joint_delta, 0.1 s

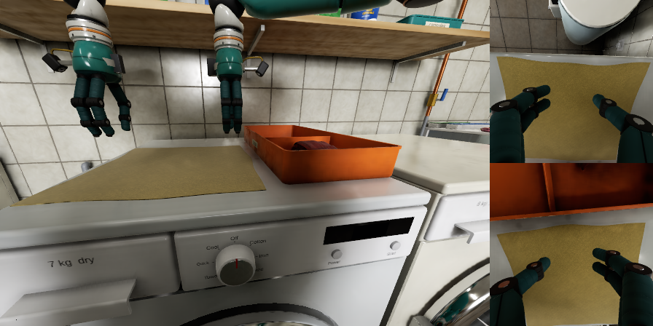R joints 117 40 -73 71 96 -95 -120, 583 -52 88, -1 -1 -100, -100 5 0, 63, tips 0 -41 146, 12 40 147, -12 40 146. L joints 118 61 -83 80 -77 88 43, 589 197 88, 0 -2 -100, 100 -3 0, 64, tips 0 41 146, 12 -39 147, -12 -40 147. Torso joints 399. Base. Head -10 18. Camera 189 -16 120, 94 -16 -31, -17 -99 0

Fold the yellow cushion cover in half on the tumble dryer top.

R487494479500498528502501t500500500i500500500m500500500 L479490494495490480493501t500500500i500500500m500500500 B500500500
